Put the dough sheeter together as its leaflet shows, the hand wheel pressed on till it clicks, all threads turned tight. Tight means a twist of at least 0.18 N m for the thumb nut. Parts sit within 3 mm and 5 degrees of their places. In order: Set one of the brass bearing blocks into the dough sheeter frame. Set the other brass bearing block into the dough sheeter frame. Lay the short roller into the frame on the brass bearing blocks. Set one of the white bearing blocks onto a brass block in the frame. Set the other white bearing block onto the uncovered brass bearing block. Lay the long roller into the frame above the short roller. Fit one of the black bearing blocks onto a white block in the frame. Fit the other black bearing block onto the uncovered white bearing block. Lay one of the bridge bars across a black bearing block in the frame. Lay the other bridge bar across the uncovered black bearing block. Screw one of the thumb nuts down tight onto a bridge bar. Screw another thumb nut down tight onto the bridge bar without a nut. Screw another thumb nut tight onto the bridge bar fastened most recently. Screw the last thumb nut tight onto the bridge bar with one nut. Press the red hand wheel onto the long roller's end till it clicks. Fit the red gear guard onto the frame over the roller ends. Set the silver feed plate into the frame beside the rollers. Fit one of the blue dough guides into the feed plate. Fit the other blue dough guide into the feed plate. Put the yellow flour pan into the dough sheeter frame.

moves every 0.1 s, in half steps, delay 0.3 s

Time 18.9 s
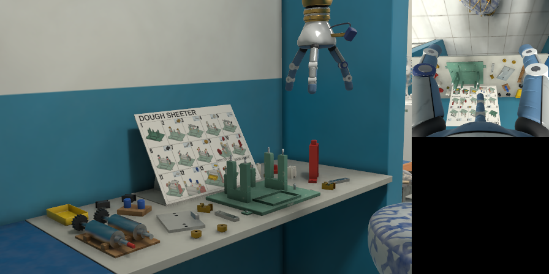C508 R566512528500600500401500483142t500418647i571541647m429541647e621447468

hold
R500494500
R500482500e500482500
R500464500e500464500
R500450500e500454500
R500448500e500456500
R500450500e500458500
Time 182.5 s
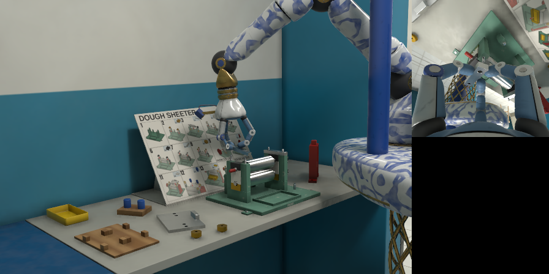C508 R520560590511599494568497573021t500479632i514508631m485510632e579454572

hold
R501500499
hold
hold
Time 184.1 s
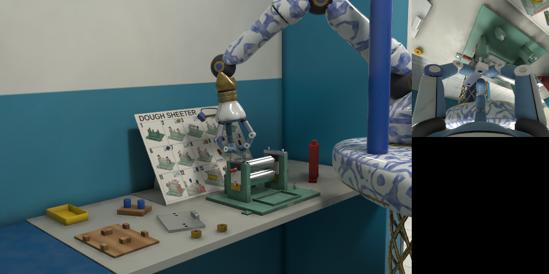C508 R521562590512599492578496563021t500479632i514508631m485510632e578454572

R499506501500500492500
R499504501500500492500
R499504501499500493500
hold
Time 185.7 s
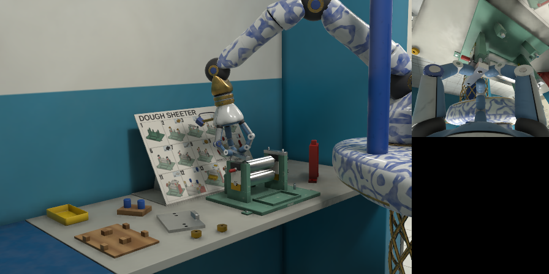C508 R521564589519598492578490562021t500479632i514509631m484510632e574459572

R500508500497500497500
R500510500497500497500
R500510500496500499500
R501510501496500499500
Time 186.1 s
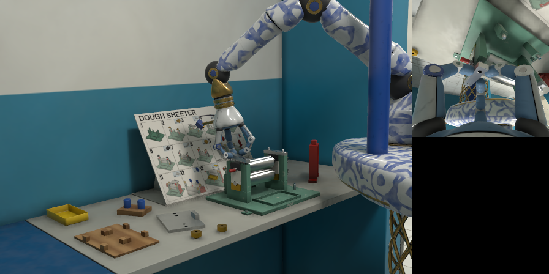C508 R521566589520598491577490562021t500479632i514509631m484510632e573460573

R500510503497500497500
R500508500
R500504500499500499500
hold
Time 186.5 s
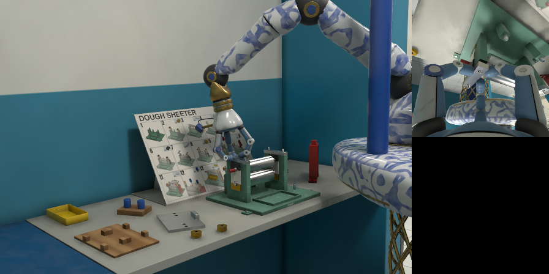C508 R521568590522597489577490563021t500479632i514509631m484510632e571462574

hold
Rt500504497i500497499
Rt500501499i500499500m500499500
Rt500499500i501500500m499500500
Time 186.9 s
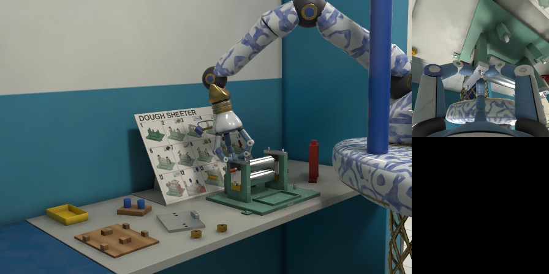C508 R521569590523597488577490563021t500479632i514509631m484510632e571463574

Rt500499500i501501500m499501500
Rt500498500i502501500m498501500
Rt500497500i503501500m497502500
Ri503501500
hold
Rt500498501
hold
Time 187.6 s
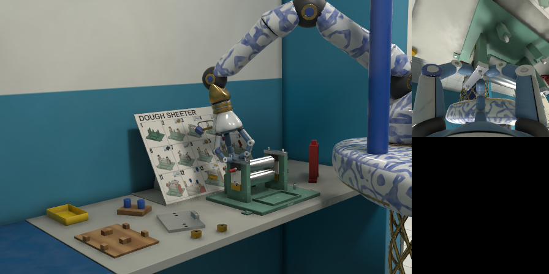C508 R521569590523597488577490563026t500476631i516510632m482511632e571463574

hold
Rt500501500i502501500m499500500
Rt500502500i502501501m499500501
Ri502501501
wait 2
R500470500i501500500
R500446500
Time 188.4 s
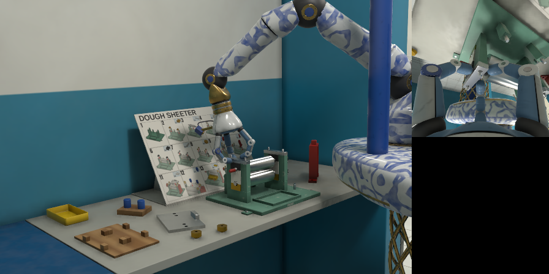C508 R521569590523597488577490563030t500476632i519512632m480512633e571463574

R500454500
hold
hold
hold
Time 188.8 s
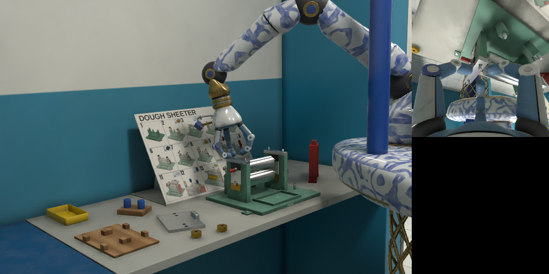C508 R521561590522597488577490563031t500476632i520512632m480512633e574459574

Rm499500500
Rt500493506i506504506m494503506
Rt500480513i522513515m478512515
Rt500458515i536521515m464521515
Rt500453509i542524508m458525508
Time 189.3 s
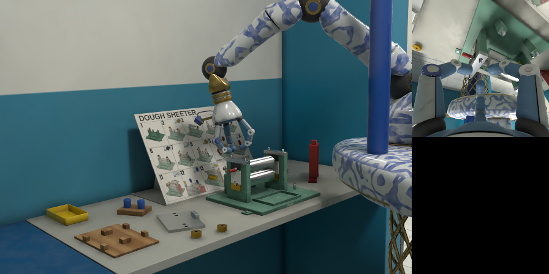C508 R521561590523597488577490563031t500476632i520512633m480512633e574459574

Ri529516501m471517501
Rt500480497i518510497m482510497
Rt500492498i507504498
hold
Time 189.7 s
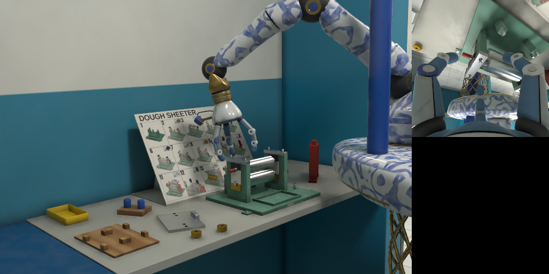C508 R521561590523597488577490563131t500426649i564537649m436537649e574459574

hold
R501462501500498500500t500505500i498499500m502499500
R504424504501492501500t500513500i493496500m507496500
R518400521501468504500t500512500i490494500m510494500
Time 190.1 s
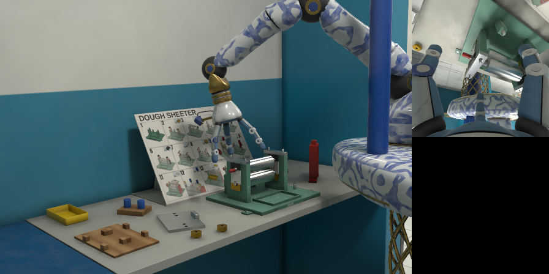C508 R521561590523597488577490563142t500418647i571541647m429541647e574459574

R533406541501438504500t500510500i490495500m509495500e551450503
R543436559501416507500t500506500i491495500m509495500
R550472566501402507500t500505500i491495500m509495500
R553504569501398507500t500504500i491495500m509495500
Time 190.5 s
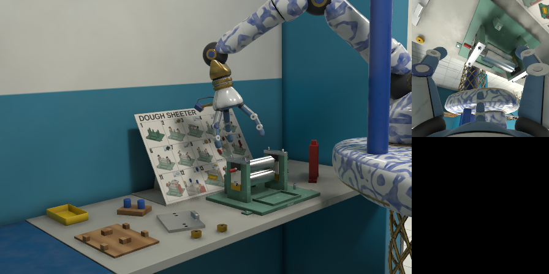C508 R523546592522597492567491574126t500430647i562536647m438536647e582451575

R554518570499396507500t500505500i491495500m509495500
R554526570497396506500t500506500i491495500m509495500
R553530572496396507500t500507500i490494500m509495500
R553532572494396506500t500508500i490494500m509494500
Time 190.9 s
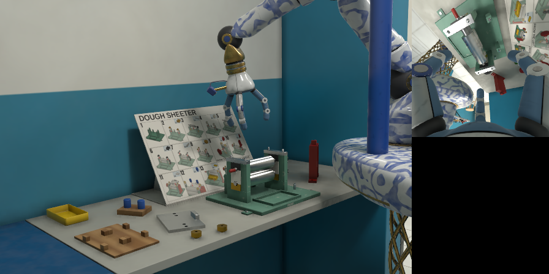C508 R534542606517598506505493600106t500437647i552530647m448530647e593442579

R553532572493398504500t500508500i490494500m510494500
R554532570493398501500t500508500i490494500m510494500
R553532572493396501500t500508500i489494500m511494500
R551534573493396499500t500510500i489494500m511494500
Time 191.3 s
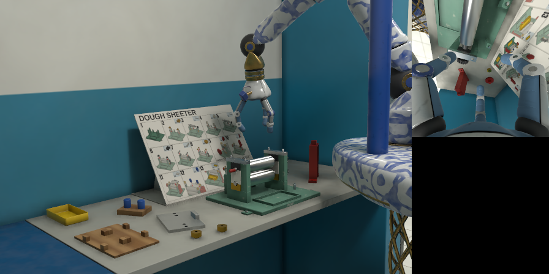C508 R544548621505599510436496577083t500446647i540523647m458524647e601438588

R548536576492398497500t500512500i489494500m511494500
R543538582493396496500t500512500i495497500m505497500
R534542588494398494500t500513499i496497499m505497499e498532576
R506550596496416496500t500504499i497498499
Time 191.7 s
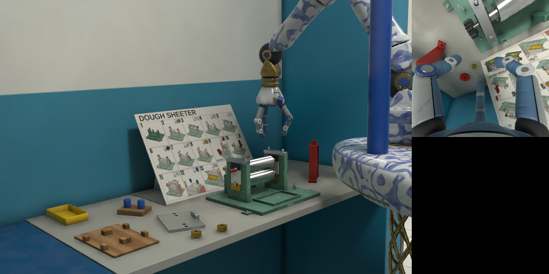C508 R555555636499600505401498514057t500457647i528516647m471517647e606439600

R478562596499440496500t500508497i487492495m514492495
R466590577500468497500t500502500i499500500m501499500
R468610547t500503501
R480602520t500501501m495503502
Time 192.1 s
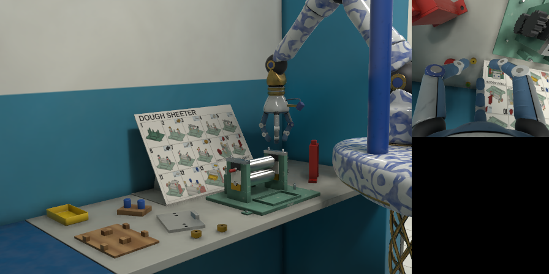C508 R559565655500600500413500451040t500468646i523513646m477513646e603449618

R492578506t500503499i497498499m503498499
R497542500t500512495i484490492m517490492
R499516499t500502500i498499499m502499499
Ri506503502m494503502
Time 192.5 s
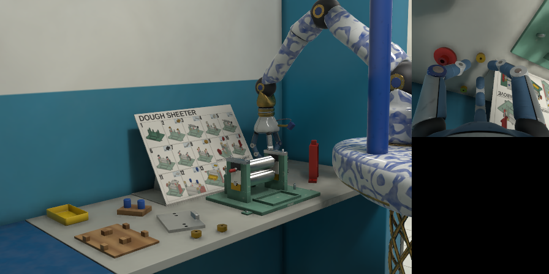C508 R554587663502600499417501444035t500473646i521512646m479512646e594464628

Rt500495503
hold
Rm498502501
hold
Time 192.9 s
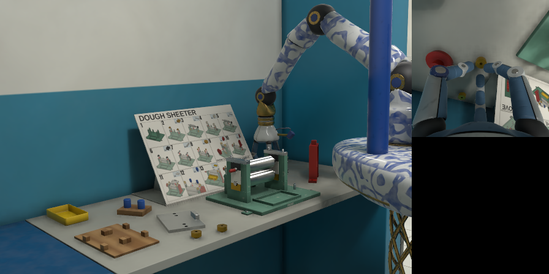C508 R554589663501600500417501444028t500476646i518510645m481510645e593465628

hold
hold
R500516500499498501500
R499534499
R499538499
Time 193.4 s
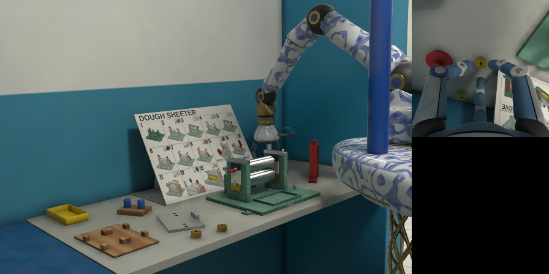C508 R554589663501600500417501444035t500474647i522513646m478513647e593465628

R500530500
R500516500
R500506500
hold
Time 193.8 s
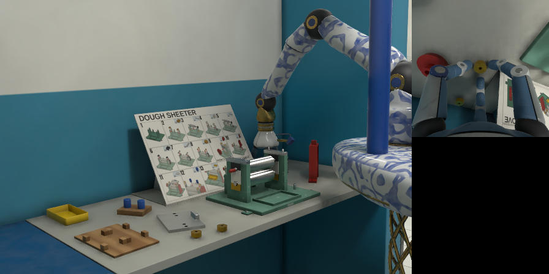C508 R554596663501600499418500443035t500474647i522513646m478513647e592469631

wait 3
Rt500505500i496498500m504497500
Ri492495500
Rt500505500i496498500m504497500
Rt500505500i496498500m505497500
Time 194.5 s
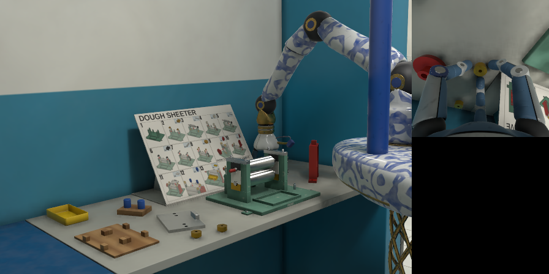C508 R553596663501600499418500443034t500475647i522512646m478513647e591470631

Rt500501500i496498500m505498500
Rt500505498i492496497m507496497
Rt500515492i480489488m518489488
Rt500524486i471483478m528484479
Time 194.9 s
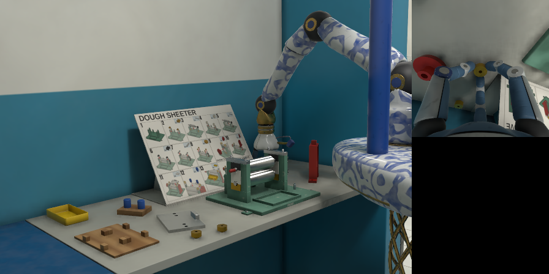C508 R553596663501600499418500443022t500480647i517510647m484509647e591470631

hold
Rt500524486i470482477m529486479
Rt500524486i470481476m530486478
hold
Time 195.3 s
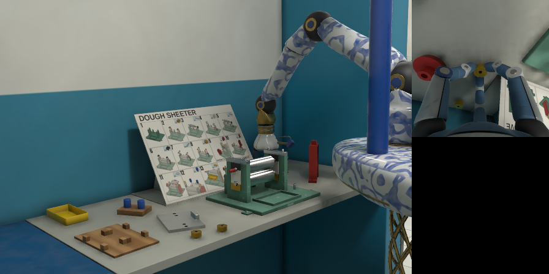C508 R553596663501600499418500443018t500483645i515509646m485507645e591470631

Ri469481475
hold
R501480499
R501446499
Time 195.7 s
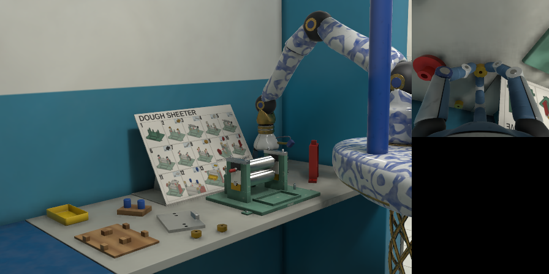C508 R553596663501600499418500443018t500483645i515509646m485507645e591470631

R511414489
R530398470t500525485i468479473m531485476
R538402445500486500500t500526484i467478471m533484474e549412439
R536420418500460500500
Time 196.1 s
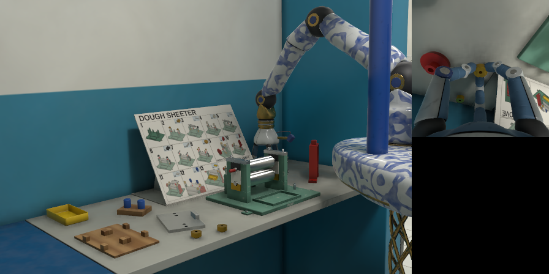C508 R554587662500600500418500443018t500483645i515509646m485507645e595463628

R522440409500434500500
R504454417500414500500i466479470m532485475
R486462427499402499500
R477466432500400497500
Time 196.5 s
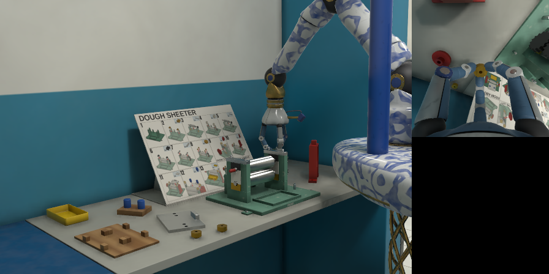C508 R561569646499600501441500420017t500483645i515508646m486507645e605446616

R473468436500402497500
R471470438499402499500
R470470439500402500500
R471472441500404500500
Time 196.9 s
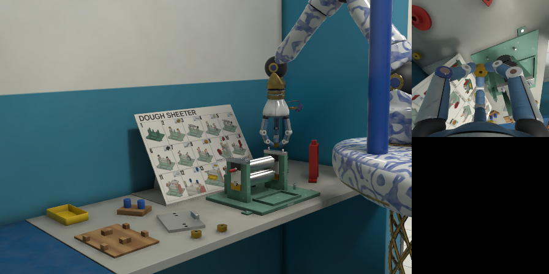C508 R557563633500600501499501400017t500483645i515508646m486507645e609442611

R476482451500418500500e499496493
R481498465499440499500e492502500
R489508477499464501500
R496506490499484501500
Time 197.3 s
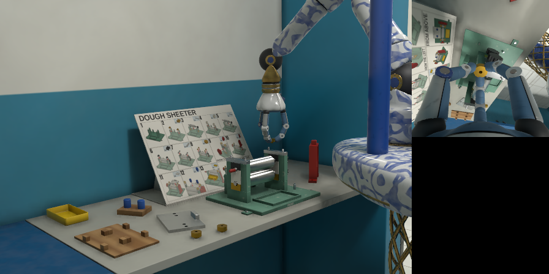C508 R551557621500600501565501424017t500483645i515508646m486507645e610440609

hold
hold
hold
R500500500
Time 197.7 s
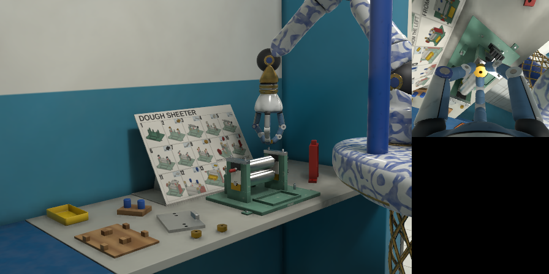C508 R550558619500600501573500432017t500483645i515508646m486507645e609441609

hold
Ri466479469m532486476
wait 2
R500500500
R499502501
R499506501
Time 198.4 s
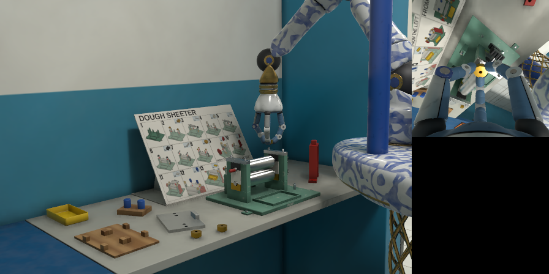C508 R550558619500600500573500432017t500483645i515508646m486507645e609441609

R500508500
R500510500
R500510500
R500510500
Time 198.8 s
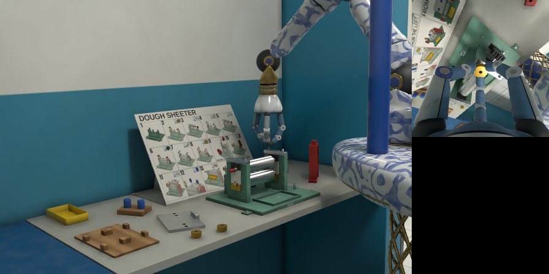C508 R549560619500600500573500432017t500483645i515508646m486507645e609442610

R501512499
hold
R501504501
R500500500
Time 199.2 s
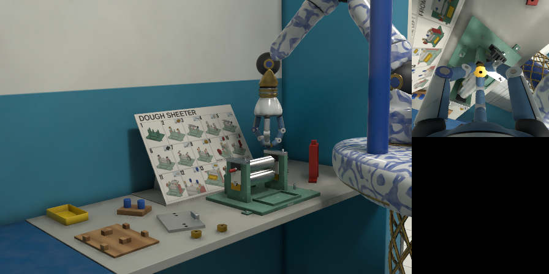C508 R549562619500600500573500432017t500483645i515508645m486508645e607443611

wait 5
R501500501500548500500
R501500501499596501500
R501500501499618501500
R501500501499618501500
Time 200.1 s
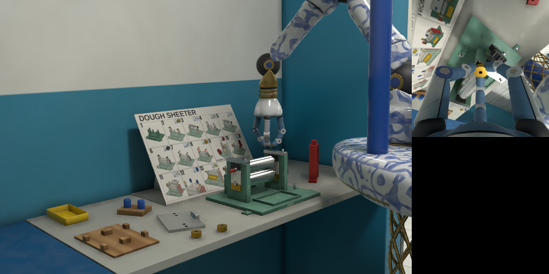C508 R549562619500600501565500424017t500483645i515508645m486508645e607442610

R501500501500620500500
R501500501500622500500
R501500501499622501500
R501500501499620501500
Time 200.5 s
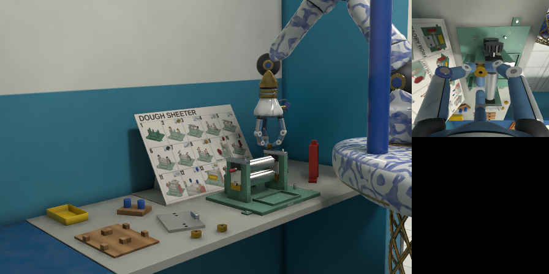C508 R549562619500600501486501401017t500483645i515508645m486508645e605441604

R501500501499620501500
R500500503499618501500
R500500500499620501500
R500500500500620500500e483500469
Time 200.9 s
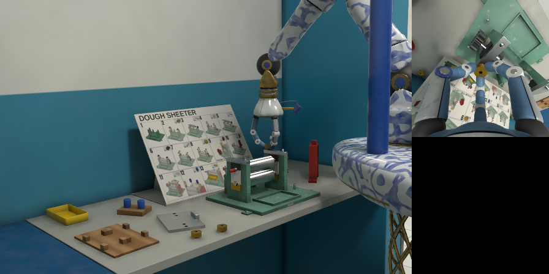C508 R549562619500600500421500438017t500483645i516508645m486508645e602440599

R500500500500620500500
R499500501499620501500
R500500503499620501500
R499500501500620500500t501526484i464480469m530485477
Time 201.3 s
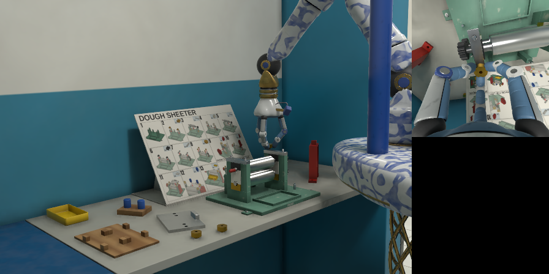C508 R550562619500600501404500529017t500483645i516508645m487508645e600440594

R500500500500620500500
R499500501500620500500
R499500501500618500500
R500500500501620501500e484506468
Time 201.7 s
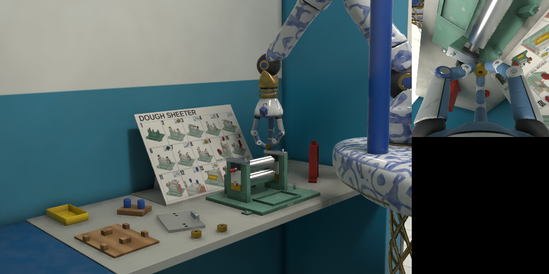C508 R550562619500600500451500587017t500483645i516508645m487508645e597440589

R500500500501620501500
R500500500499620501500
R499502501499620501500
R500500503500612500500
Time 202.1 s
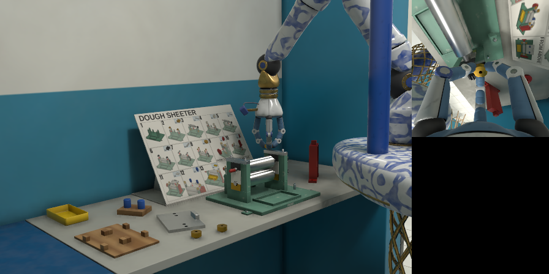C508 R550562619500600500534500594017t500483645i516508645m486508645e595441583

R501500501500574500500t501526484i464479468
hold
hold
hold
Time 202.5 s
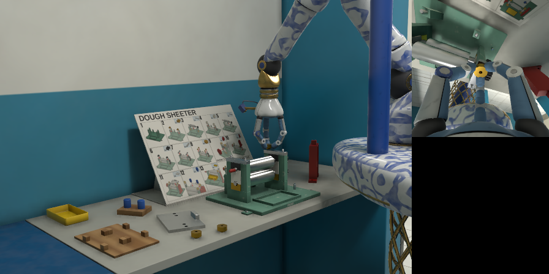C508 R550562619500600500591500541017t500483645i515508645m486508645e592442578

R500500500500500500500
hold
hold
hold
R501500501500496500500t501516492i476486484m520491489
